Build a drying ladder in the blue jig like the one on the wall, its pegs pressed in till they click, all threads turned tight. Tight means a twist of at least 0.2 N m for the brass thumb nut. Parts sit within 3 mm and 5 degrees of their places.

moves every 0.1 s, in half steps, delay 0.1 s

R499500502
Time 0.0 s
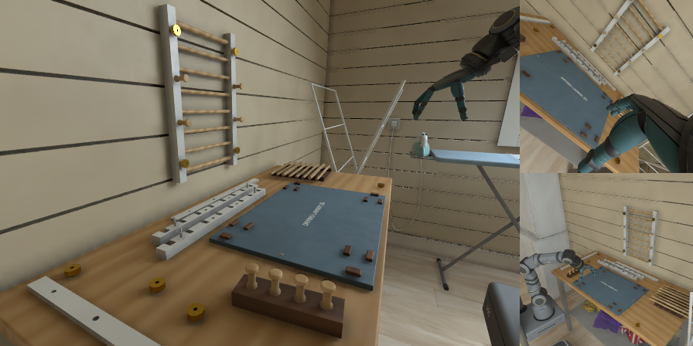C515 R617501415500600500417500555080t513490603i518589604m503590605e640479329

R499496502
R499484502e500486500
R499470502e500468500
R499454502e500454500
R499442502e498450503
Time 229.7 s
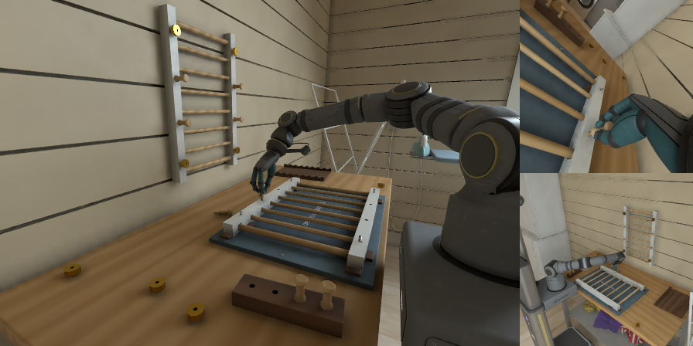C515 R505555429491599506426497433003t513531605i520544605m505549605e587495400

R504504498
R500506500
R500506500
R500506500
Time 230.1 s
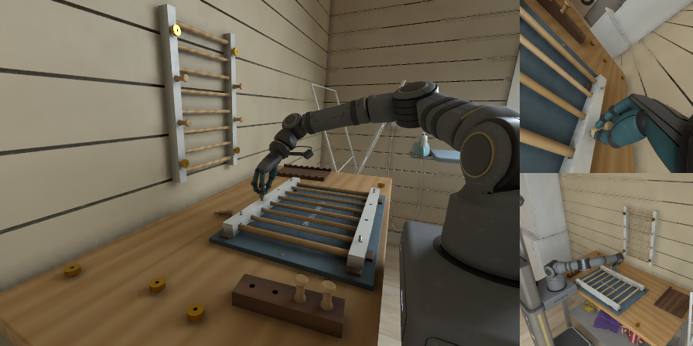C515 R506557429486599509426495433003t513531605i520544605m505549605e591495400

R500504500
hold
hold
R500500500
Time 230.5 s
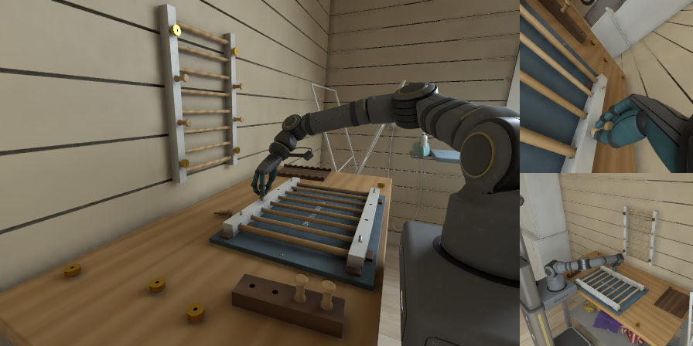C515 R506557429486599509426495433003t513531605i520544605m505549605e591496400

hold
hold
hold
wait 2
R497502500496500493500
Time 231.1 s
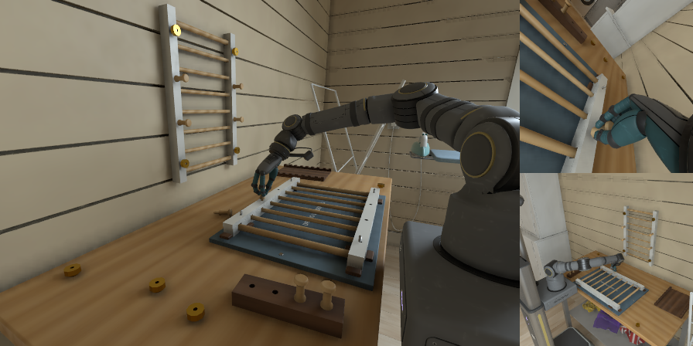C515 R506557429486599509426496433003t513531605i520544605m505549605e591496400

R497502500490500485500
R496504502487500479500
R496504502487500479500
R497504500492500485500
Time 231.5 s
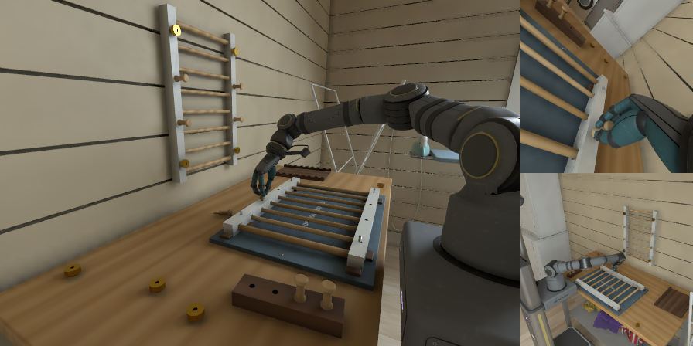C515 R506557429495600503426498433003t513531605i520544605m505549605e586496400

hold
hold
hold
R500506500t499513495i499496498m500492497
R500512500t500517493i498494497m500491496
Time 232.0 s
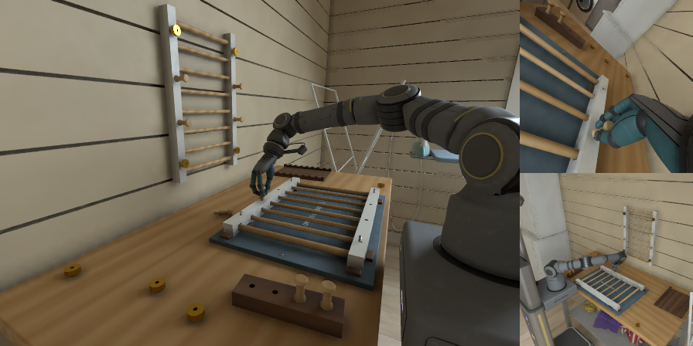C515 R505558429500600501426500433003t513530605i520544605m505549605e582497399

R500516500i498495498
R500520500
R500522500
R500524500
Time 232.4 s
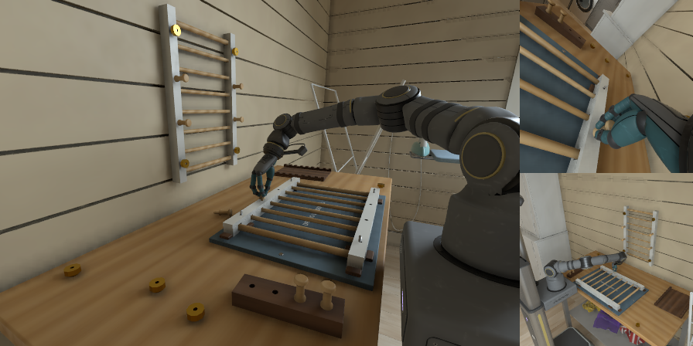C515 R505558429500600501426500433001t512532604i519543604m505549605e582498400

R501526501
R501530501t502515495i499495498m500491497
R502528504
hold
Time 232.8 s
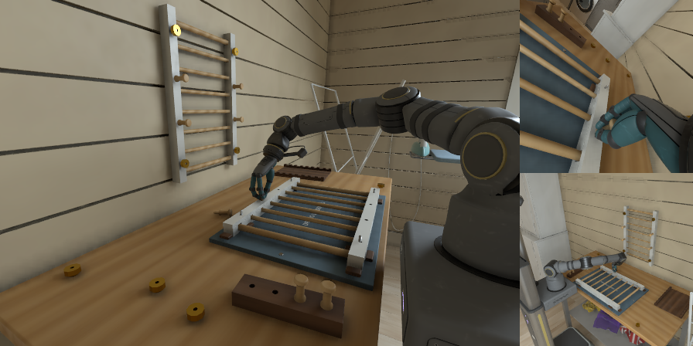C515 R505560428499600501426500433002t513533604i519543605m505551606e582498400

hold
hold
hold
R499524501
